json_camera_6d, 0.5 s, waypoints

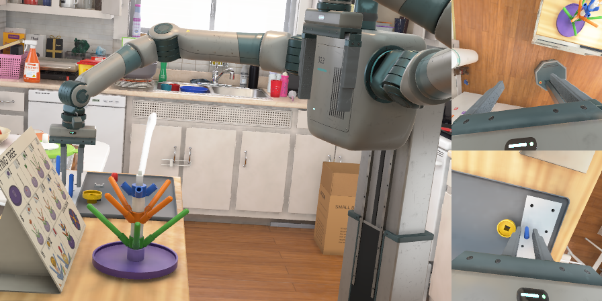R -448 92 2012, -9 97 23, -98 -5 -18, 31. L 186 -99 1324, -8 97 22, -42 -23 88, 128. Camera 1519, 9 -97 -22
{"right": {"position": [-0.448, 0.092, 2.012], "rotation": [0.167, 0.238, -0.957, -0.982, -0.046, -0.183], "gripper": 0.031}, "left": {"position": [0.186, -0.099, 1.324], "rotation": [-0.905, 0.017, -0.426, -0.418, -0.233, 0.878], "gripper": 0.128}}

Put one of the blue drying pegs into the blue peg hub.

{"right": {"position": [-0.448, 0.095, 2.013], "rotation": [0.168, 0.234, -0.958, -0.982, -0.047, -0.183], "gripper": 0.001}, "left": {"position": [0.187, -0.098, 1.324], "rotation": [-0.904, 0.017, -0.426, -0.418, -0.233, 0.878], "gripper": 0.128}}
